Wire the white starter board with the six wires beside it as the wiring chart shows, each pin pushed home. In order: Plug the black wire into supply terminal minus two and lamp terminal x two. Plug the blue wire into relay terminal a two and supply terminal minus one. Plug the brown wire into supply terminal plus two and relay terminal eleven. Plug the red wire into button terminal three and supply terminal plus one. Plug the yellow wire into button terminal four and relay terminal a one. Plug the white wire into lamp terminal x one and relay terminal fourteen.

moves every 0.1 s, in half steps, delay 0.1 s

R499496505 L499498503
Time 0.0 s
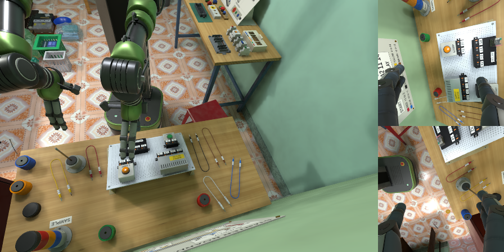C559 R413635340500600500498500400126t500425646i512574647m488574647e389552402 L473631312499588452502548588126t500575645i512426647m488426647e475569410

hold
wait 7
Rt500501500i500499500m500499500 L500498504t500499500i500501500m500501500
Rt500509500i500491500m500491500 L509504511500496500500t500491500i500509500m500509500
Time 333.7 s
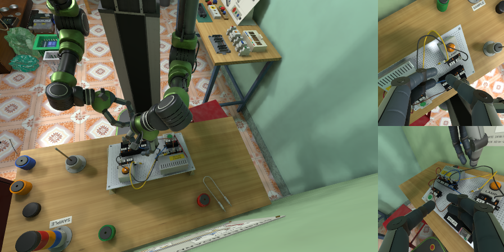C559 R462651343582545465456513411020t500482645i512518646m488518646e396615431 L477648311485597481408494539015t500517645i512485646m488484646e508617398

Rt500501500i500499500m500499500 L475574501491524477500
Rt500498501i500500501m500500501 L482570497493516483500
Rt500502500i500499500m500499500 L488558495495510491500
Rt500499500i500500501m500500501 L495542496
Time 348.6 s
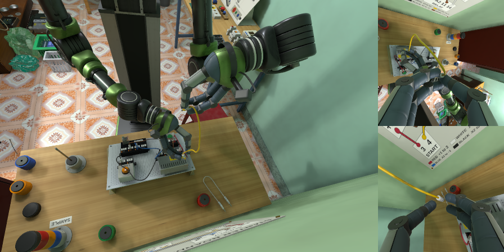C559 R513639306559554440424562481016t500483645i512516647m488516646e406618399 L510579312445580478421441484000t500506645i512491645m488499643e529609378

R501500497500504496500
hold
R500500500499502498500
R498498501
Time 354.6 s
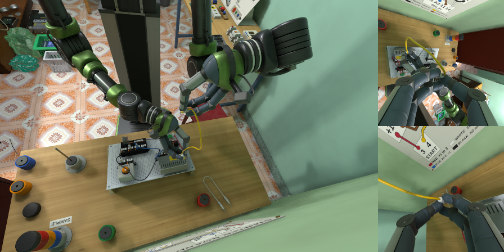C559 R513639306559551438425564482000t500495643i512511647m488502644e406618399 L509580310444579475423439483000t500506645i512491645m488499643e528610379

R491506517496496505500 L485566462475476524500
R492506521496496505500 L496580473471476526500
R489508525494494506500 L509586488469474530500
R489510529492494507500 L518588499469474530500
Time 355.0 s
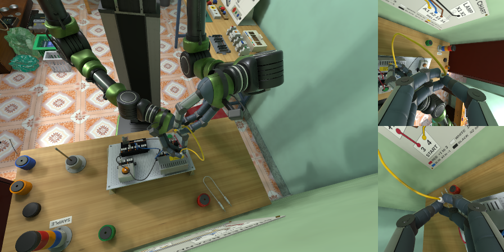C559 R512641309559552438424562479000t500495643i512511647m488502644e405619400 L507591303438566458434427483000t500506645i512491645m488499643e522615392

R487512533491492508500t500512494i500481490m500492496 L522586501473470530500
R486514536489492509500 L521582497477468527500
R484516537489490509500 L514582485482462524500
R485518539489490509500 L504580472486458520500
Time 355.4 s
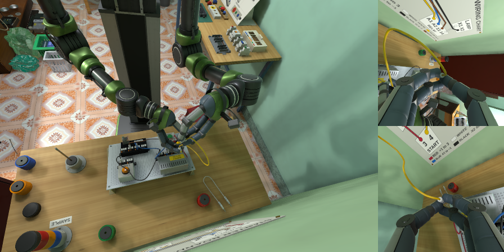C559 R511643314559551438422557473000t500495644i512510647m488501644e402619403 L511605302437547438450415486000t500506645i512491645m488499643e514618409

R485516539489490509500 L489578462492454514500
R484518540489490509500 L479570459495452507500
R484516540489490509500 L474560471497452502500
R482518541489490509500 L474552492496450500500
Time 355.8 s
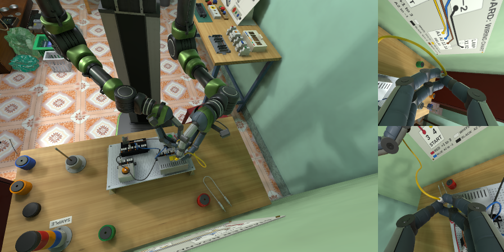C559 R509646320560550438421551465000t500495644i512510647m488501644e398619406 L509617295451539422462410479000t500506645i512491645m488499643e508619420

R484516540489490509500 L485548522497450499500
R484516540489490509500 L497548550498450501500
R484516540489490509500 L514554580503452501500
R484518540489490509500t500511495i500480490 L525560599507454500500
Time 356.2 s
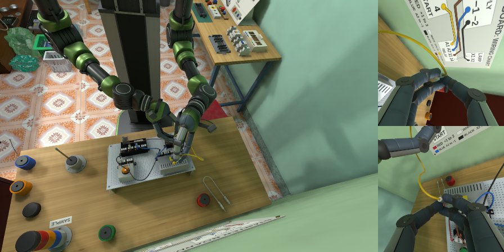C559 R506649326561549438421544458000t500495644i512510647m488501644e394618410 L508625299475538411470409470000t500506645i512491645m488499643e504617434

R484518540487490510500 L532566611512458500500
R483516538489490509500 L533568615514462501500
R483516538490490511500 L531570616517466502500
R484516537489490509500 L526570617519470501500
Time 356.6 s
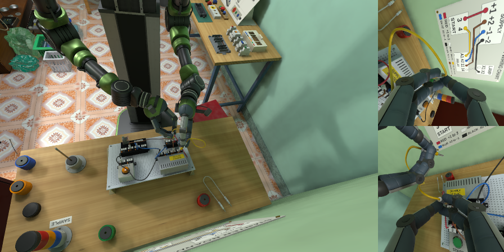C559 R503652333562549438421537450000t500495644i512510647m488501644e390618413 L514636316496543410479412458000t500506645i512491645m488499643e501610454

R484518537489490509500 L522570617522474501500t500484491i500514495m500505498
R485520534489490509500 L516572618522476501500
R486520531491490508500 L508574618523480500500
R487520529491492508500 L503576616522484499500
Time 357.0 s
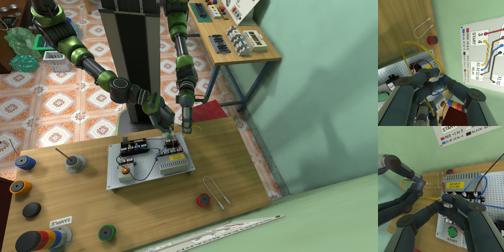C559 R501655338563548439423530444000t500495644i512510647m488501644e387617416 L518648336509554416487417446000t500504643i512489647m488498643e498602468

R488524523492492507500 L495578614522490499500
R492526518494494506500t500511495i500480489 L486582610522496499500
R493528511496494505500 L472588602521504500500
R497528506 L458590594519514501500e480476521
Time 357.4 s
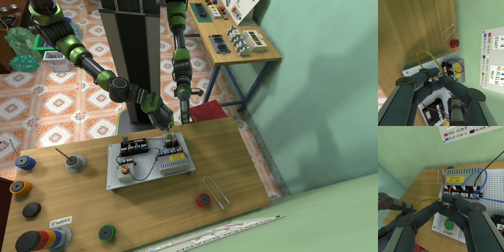C559 R499659342564548439424524440000t500495644i512510647m488501644e385617417 L517662355513564424489425435000t500504643i512489647m488498643e496593478

R498526501497496502500 L442592583516524500500e508488514
R499524498 L430594571515532503500e527498507
R500520496 L425588558514538504500
R500516496 L427580550512540505500
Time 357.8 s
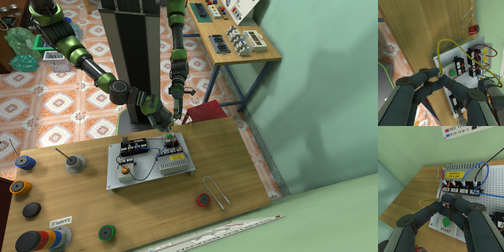C559 R499663343564548440425522438000t500495644i512510646m488501644e385617417 L508677368504571429480431430000t500504643i512489647m488498643e497590481

R502512496 L435566540509536504500
R501510497 L445554532507530505500
R501508497 L460538523506522503500
R499506498 L471526514506516503500
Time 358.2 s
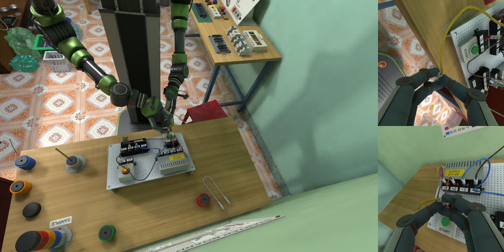C559 R499665342564548440425522438000t500495644i512510646m488501644e386617416 L497688375489574434468434432000t500504643i512489647m488498643e502593480

L483514507504510502500
hold
Rt500511495i500479488
hold
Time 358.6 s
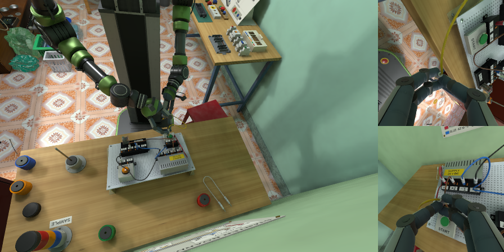C559 R499666342564548440425522438000t500495644i512510646m488501644e386617416 L494691377484575436465435432000t500504643i512489647m488498643e505594479

hold
hold
hold
R499500498 L499500498
hold
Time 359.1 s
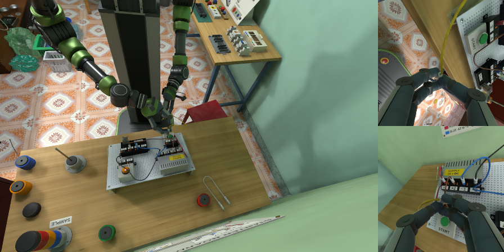C559 R499666342564548440425522438000t500494644i512509646m488501644e386617416 L494691377484575436465435432000t500504643i512489647m488498643e505594479

hold
hold
R501508497503502501500
R500516493504504500500
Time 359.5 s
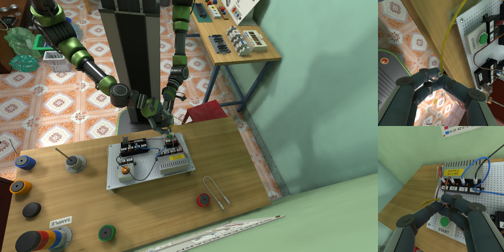C559 R499666342564548440425522438000t500494644i512509646m488501644e386617416 L494691376484575436465435432000t500504643i512489647m488498643e505594479

R501528490507506500500
R502534487509506499500
R502530487509506499500
R501524490
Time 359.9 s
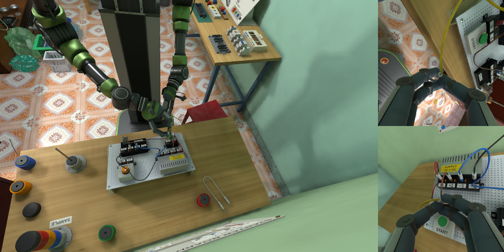C559 R499670340562550440423525441000t500494644i512509646m488501644e388617415 L494691376484575436465435432000t500504643i512489647m488498643e505594479

hold
hold
hold
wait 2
R499500503501500502500
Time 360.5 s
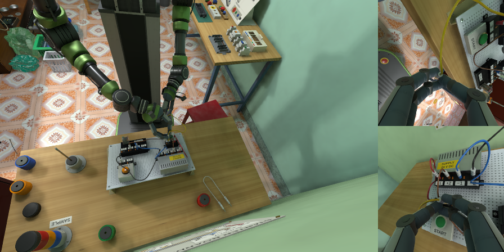C559 R500672339562551440423526442000t500494644i512509646m488501644e389618414 L494691376484575436465435432000t500504643i512489647m488498643e505594479

hold
hold
R500502500t500510496i500479488
R499504498
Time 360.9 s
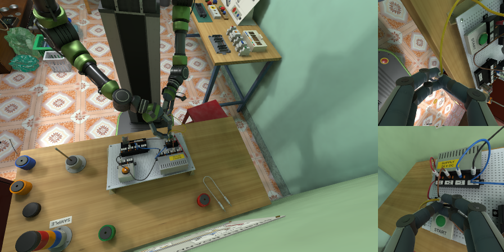C559 R499673340561552440422526442000t500494644i512509646m488501644e389618414 L494691376484575436465435432000t500504643i512489647m488498643e505594479

hold
R501504497
R501504497t500512495i500480489
R501506497
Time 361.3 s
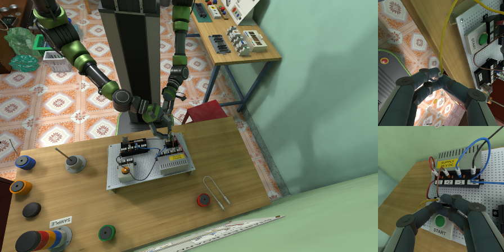C559 R500673339561552440422526442000t500493645i512509646m488500644e389618414 L494691376484575436465435432000t500504643i512489647m488498643e505594479

hold
R499504498
R501504497
hold
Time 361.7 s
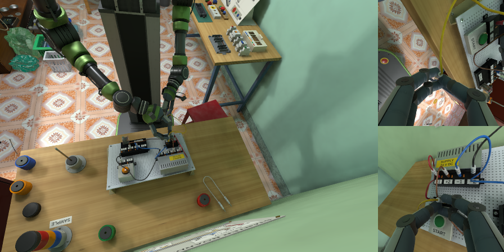C559 R500674339561552440422526442000t500493645i512508645m488500643e390618413 L494691376484575436465435432000t500504643i512489647m488498643e505594479

hold
R500504500
hold
hold
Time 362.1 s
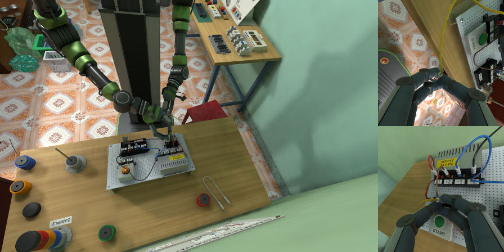C559 R500674339561552440422526442000t500493645i512508645m488500643e390618413 L494691377484575436465435433000t500504643i512489647m488498643e505594479

R501506497t500517491i500479488m500491495
R500508496t500525485i500473484m500485491
R500512493t500526484i500472483m500484490
R500516493
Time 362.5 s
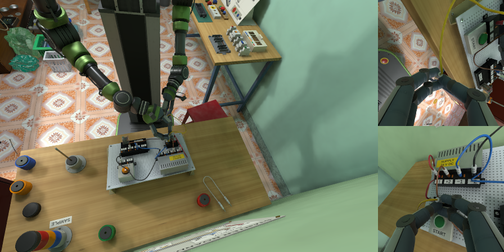C559 R500674339562551440423526442000t500494645i512508645m488498643e390618413 L494691377484575436465435433000t500504643i512489647m488498643e505594479

R500516493
Rt500528481i500477489
hold
hold
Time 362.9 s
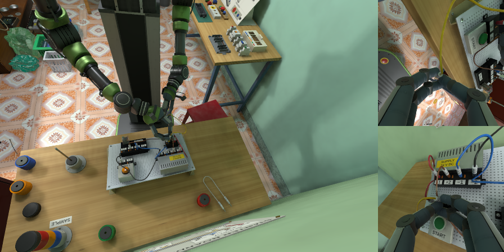C559 R500675338562551440423526442000t500495643i512507645m488498642e391618412 L494691377484575436465435433000t500504643i512489647m488498643e505594479

hold
R495516496
R491518496
R491520496
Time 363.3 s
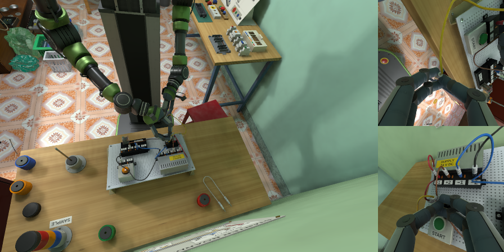C559 R500675338562551440423526442000t500496643i512506645m488497642e391618412 L494691377484575436465435433000t500504643i512489647m488498643e505594479

R491522496i500478487
hold
R493522495
R493522495505502504500 L500500496
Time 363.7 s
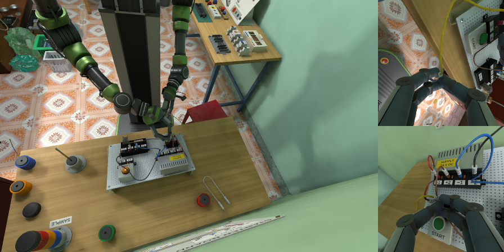C559 R500675338562550440423526441000t500496643i512506645m488497642e392618412 L494691377484575436465435433000t500504643i512489647m488498643e505594479

hold
R494522497
hold
R490524499
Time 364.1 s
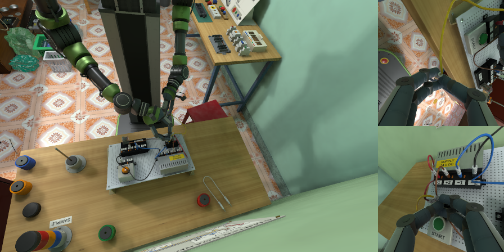C559 R500675338562550440423525442000t500496643i512505645m488497642e392618412 L494691377484575436465435433000t500504643i512489647m488498643e505594479

R483526503
R481526504
hold
R486526499
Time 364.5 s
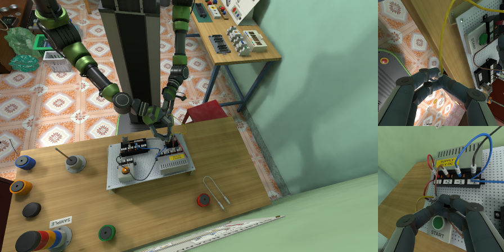C559 R500675338562550440423525441000t500496643i512506645m488497642e391618413 L494691377484575436465435433000t500504643i512489647m488498643e505594479

R488526495
hold
R493526495
R495526496
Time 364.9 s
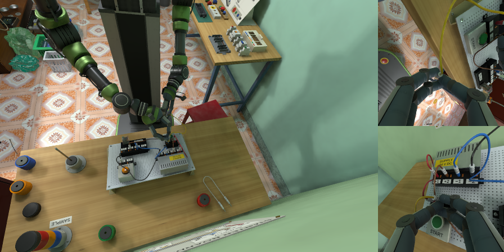C559 R499675338563550440423526441000t500496643i512506646m488497642e391618413 L494691377484575436465435433000t500504643i512489647m488498643e505594479

R496528498
R496528498
R496528500
R494528501
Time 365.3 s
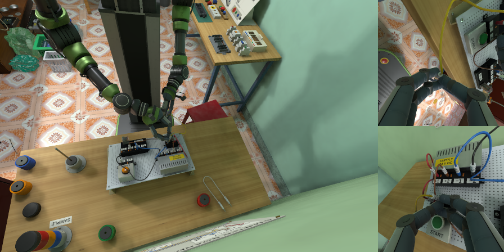C559 R499677338562550440423525442000t500496643i512506645m488497642e391618412 L494691377484575436465435433000t500504643i512489647m488498643e505594479

hold
R494516501t500524485i500481490m500488493
R492516502
R496508500
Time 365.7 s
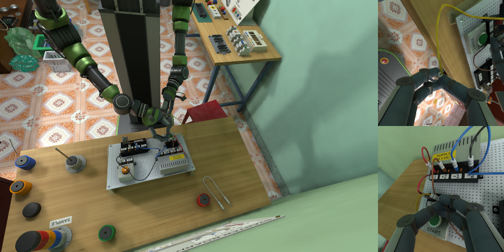C559 R498679339561552440422525443000t500497643i512505645m488498642e391618412 L494691376484575436465435433000t500504643i512489647m488498643e505594479

R497504499
R498504497t500525484i500480489m500487492
R500502496
R502502496t500526482i500479488m500486491
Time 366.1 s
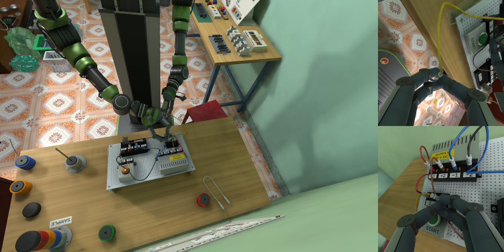C559 R498679339561552440422525443000t500497643i512505645m488498642e391618413 L494691376484575436465435432000t500504643i512489647m488498643e505594479

hold
R503502498
hold
hold
R502500499
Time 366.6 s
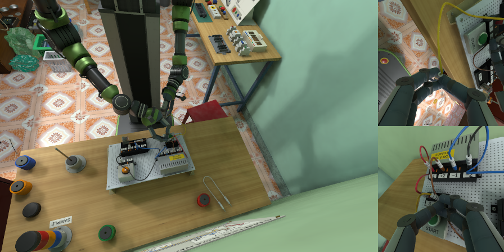C559 R498679338561552440422525443000t500497643i512506645m488498642e391618412 L494691376484575436465435432000t500504643i512489647m488498643e505594479

R500498500
Rt500517489i500485492m500493496
Rt500500498i500499498m500507501
Rt500487502i500509501m500517504
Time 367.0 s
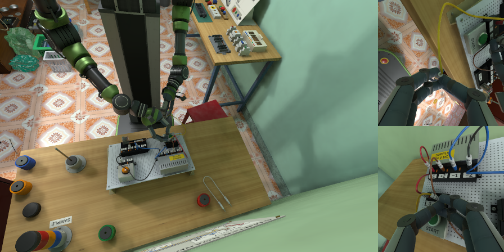C559 R498679339561552440422525443000t500497643i512506645m488498642e391618413 L494691376484575436465435432000t500504643i512489647m488498643e505594479

Rt500486503i500511502m500518504
Ri500512502m500519505
Ri500506501m500519505
Ri500501500m500519505
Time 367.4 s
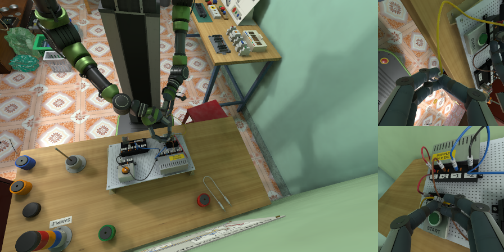C559 R498678339561552441422526442009t500485645i512515646m488506643e391618413 L494691376484575436465435433000t500504643i512489647m488498643e505594479

Rm500520506
Rm500521506
R498502497m500522507
R502486496496498498500m500523507
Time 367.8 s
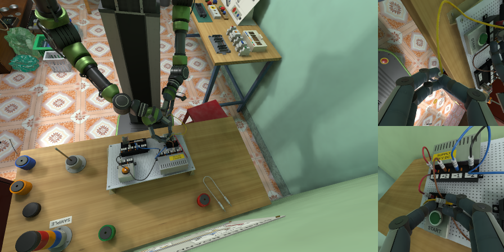C559 R499678339561552441422526442013t500483646i512516646m488509643e391618413 L494691377484575436465435433000t500504643i512489647m488498643e505594479

R506470499491496496500m500524507
R508468498491496496500m500524506
R504478500
Rm500492498
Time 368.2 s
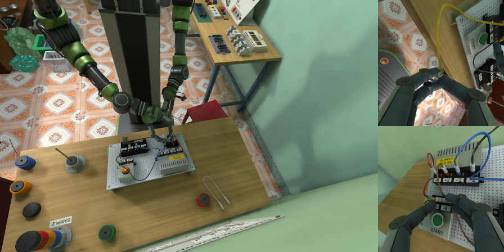C559 R499675339563549440424525441023t500483646i512516646m488529650e390618413 L494691376484575436465435433000t500504643i512489647m488498643e505594479

Rm500484496
Rm500484496
hold
hold
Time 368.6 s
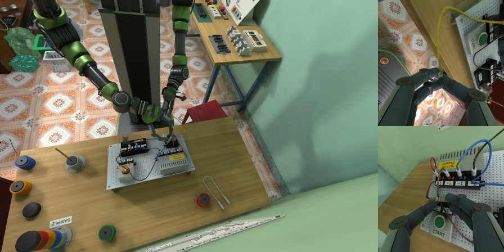C559 R500673339563549440424525440018t500483646i512516646m488520647e390618413 L494691376484575436465435432000t500504643i512489647m488498643e505594479

hold
R504506502m500499500
R506512503
R506512503
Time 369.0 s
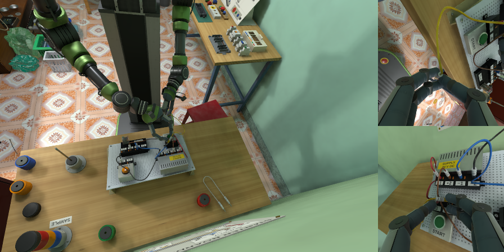C559 R500674339563549440424525440017t500483646i512516646m488517646e390618413 L494691376484575436465435432000t500504643i512489647m488498643e505594479

hold
hold
hold
Rt500504500i500496500m500496500
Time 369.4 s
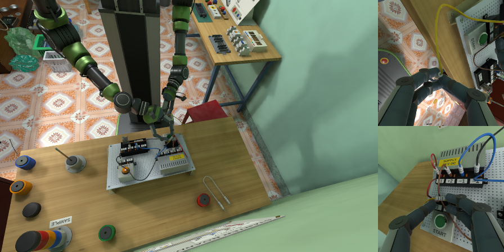C559 R501675340563549440424525440016t500483646i512516646m488516646e391618413 L494691376484575436465435432000t500504643i512489647m488498643e505594479

Rt500505500m500495500
Rt500505500i500496500
Rt500505500i500495500m500495500
Rt500506500i500495500m500495500
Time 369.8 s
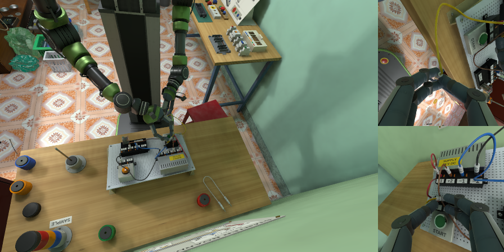C559 R500675340563549440424525440009t500487646i512513646m488512647e391618413 L494691376484575436465435432000t500504643i512489647m488498643e505594479

Ri500495500m500495500
Rt500506500i500495500m500495500
Rt500506500i500495500m500495500
Rt500506500i500495500m500495500
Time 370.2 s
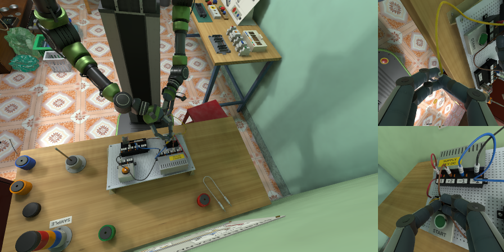C559 R500675340563549440424525440000t500493646i512508647m488507647e391618413 L494691376484575436465435432000t500504643i512489647m488498643e505594479

Ri500494500m500495500
Rt500502499i500496499m500497499
Rt500509496i500493497m500493497
Rt500513494i500491496m500491496
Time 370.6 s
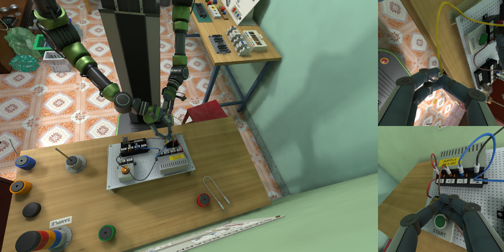C559 R500675340563549440424525440000t500495647i512505648m488504648e391618413 L494691376484575436465435432000t500504643i512489647m488498643e505594479

hold
hold
hold
hold
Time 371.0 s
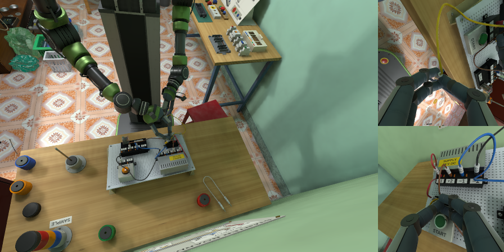C559 R500675340563549440424525440000t500497646i512505647m488503647e391618413 L494691376484575436465435432000t500504643i512489647m488498643e505594479

hold
R502500499t500508496i500493497m500494497
R505500497t500499498i500501498m500501498
Rt500489499i500508499m500509499
Rt500486500i500511500m500512500
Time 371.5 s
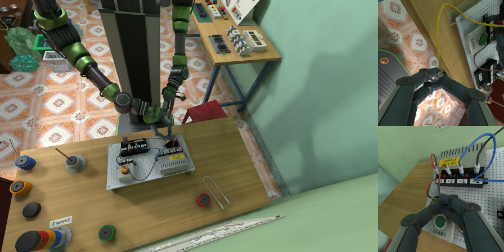C559 R501675340563549440424525440000t500497646i512505647m488504647e391618412 L494691376484575436465435432000t500504643i512489647m488498643e505594479

Rt500487500i500510500
Rt500504500i500496500m500496500
R500498500t500504501i500495500m500495500
Rt500504501i500495500
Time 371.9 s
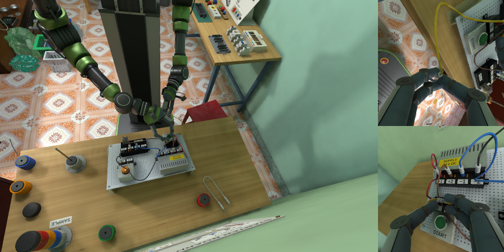C559 R501675339563549440424525440010t500486645i512514647m488514647e391618412 L494691376484575436465435432000t500504643i512489647m488498643e505594479

Rt500505500i500495500m500495500
Rt500506500i500495500m500495500
Ri500495500m500495500
Rt500505500i500494500m500495500
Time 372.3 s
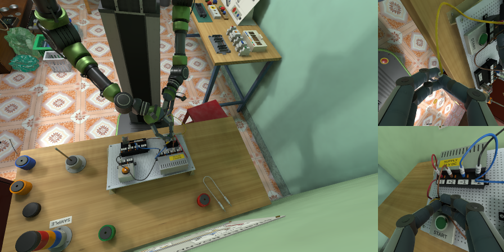C559 R501675339563549440424525440000t500493646i512507647m488506647e391618412 L494691376484575436465435432000t500504643i512489647m488498643e505594479

Rt500502499i500498499m500499499
Rt500508496i500494497m500494497
Ri500494497
Rt500508497m500494498
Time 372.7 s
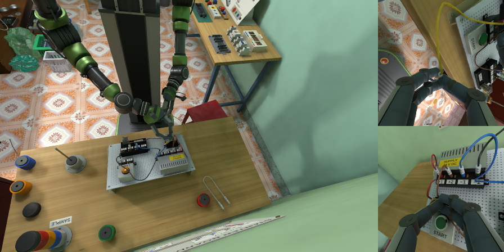C559 R501675339563549440424525440000t500495646i512505647m488504647e391618412 L494691376484575436465435432000t500504643i512489647m488498643e505594479

hold
hold
R495502503t500505497i500496498m500496498
R491504505t500497499i500502499m500502499
